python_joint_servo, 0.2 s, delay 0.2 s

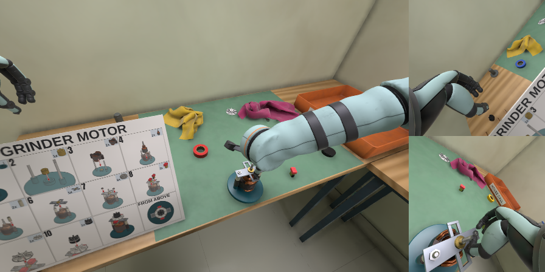R joints 115 62 -112 127 100 -103 173, 460 -217 90, 0 0 -100, 65 -76 0, 9, tips 14 24 89, 15 54 91, 6 36 60. L joints 126 96 -88 116 118 -93 82, 484 307 327, 0 0 -100, -99 -12 0, 23, tips 13 -22 104, 20 -57 105, 5 -57 106. Torso joints 202. Base. Camera 174 -8 508, 72 -8 -69, -10 -99 2
right.servo_j([2.000, 1.075, -1.946, 2.214, 1.744, -1.801, 3.018])
right.gripper.move(0.009)
right.move_thumb(0.014, 0.024, 0.089)
right.move_index(0.015, 0.054, 0.091)
right.move_middle(0.006, 0.036, 0.060)
left.servo_j([2.199, 1.684, -1.540, 2.028, 2.058, -1.628, 1.435])
left.gripper.move(0.023)
left.move_thumb(0.013, -0.022, 0.104)
left.move_index(0.020, -0.057, 0.105)
left.move_middle(0.005, -0.057, 0.106)
torso.move(0.202)
base.move(0.000, 0.000, 0.000)

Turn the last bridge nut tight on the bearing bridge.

right.servo_j([1.928, 1.252, -1.882, 2.327, 1.415, -1.584, 2.521])
right.gripper.move(0.003)
right.move_thumb(0.015, 0.026, 0.089)
right.move_index(0.015, 0.052, 0.090)
right.move_middle(0.006, 0.037, 0.059)
left.servo_j([2.210, 1.686, -1.535, 2.023, 2.071, -1.642, 1.434])
torso.move(0.199)
